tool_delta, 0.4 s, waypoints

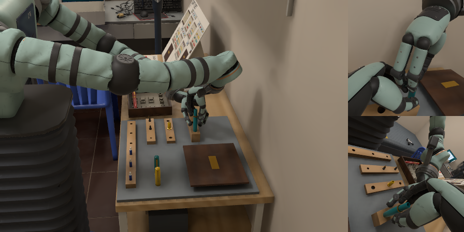R 65 564 1033, 0 100 0, -58 0 81, 19, tips 13 23 105, 20 55 106, 5 55 105. L 63 594 1038, 7 57 -82, -100 0 -9, 18, tips 12 -24 104, 20 -54 106, 5 -55 105. Base. Camera 661, 0 48 88, 100 0 0

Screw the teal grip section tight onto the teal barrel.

R501499501500500502493t500505500i500495500m500496500 L500500501500500500494t500496500i500505500m500504500 B500500500
